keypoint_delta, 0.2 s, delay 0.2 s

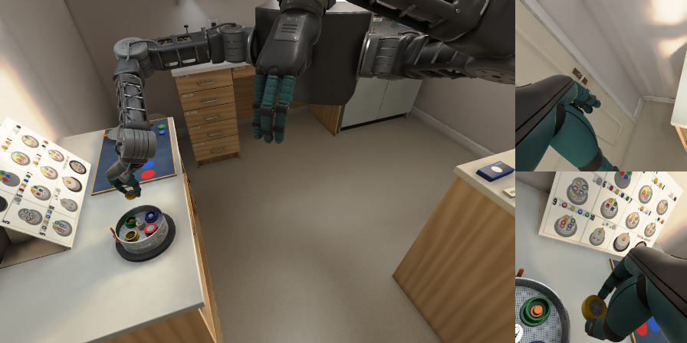R -411 557 547, 1 100 7, -97 0 26, 18, tips 16 24 125, 15 70 125, 7 44 68, -10 41 60. L 21 207 371, 0 100 0, 40 0 92, 96, tips 15 12 123, 21 -106 124, 4 -106 125, -13 -107 122. Base. Camera 1537, -3 67 75, 100 4 0

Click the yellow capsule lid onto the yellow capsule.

R515497405486500500518500499t501508499i501493499m500500500r500500500 L500500500500500500500500500 B500500500
